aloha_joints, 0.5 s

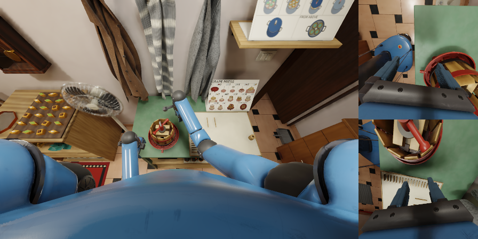R joints -26 25 79 0 -104 93, 532 3 249, 0 0 -100, 92 39 0, 48. L joints 11 -18 117 0 -98 -110, 318 260 175, 1 0 -100, 99 -17 1, 94. Torso joints 842. Base. Head 0 61. Camera 96 0 990, 49 0 -87, 0 -100 0
[0.186, -0.322, 2.034, 0.003, -1.706, -1.928, 1.00, -0.453, 0.428, 1.387, -0.006, -1.814, 1.617, 0.52, 0.842, 0.000, 0.000, 0.000, 0.001, 1.060]

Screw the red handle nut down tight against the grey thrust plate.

done
